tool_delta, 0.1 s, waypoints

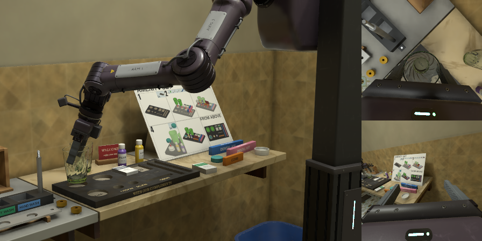R 591 250 1976, -95 7 29, 30 3 95, 110. L -314 383 1465, -36 93 3, 8 0 100, 76. Base. Camera 1290, 0 18 98, 100 0 0

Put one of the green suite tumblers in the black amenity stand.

R500500500 L496500512500501500490 B500500500
